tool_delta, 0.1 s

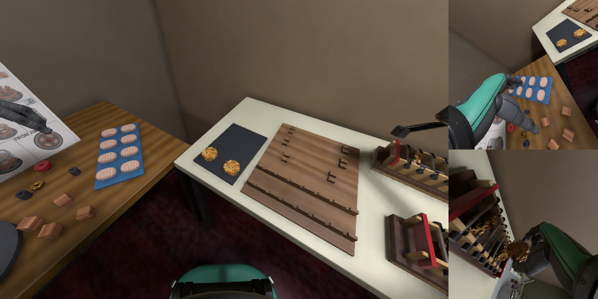R 657 291 244, 61 61 -50, 63 0 77, 33, tips 16 14 125, 15 78 125, 6 44 67, -10 42 59, -22 41 53. L -403 204 191, 1 100 0, -41 0 -91, 96, tips 15 12 123, 21 -106 124, 4 -106 125, -13 -107 122, -28 -104 102. Base. Camera 424, 0 74 67, 100 0 0

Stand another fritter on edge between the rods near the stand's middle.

R515502516500499500485t500506500i500495500m500500500r500500500l500500500 L500500500 B500500500
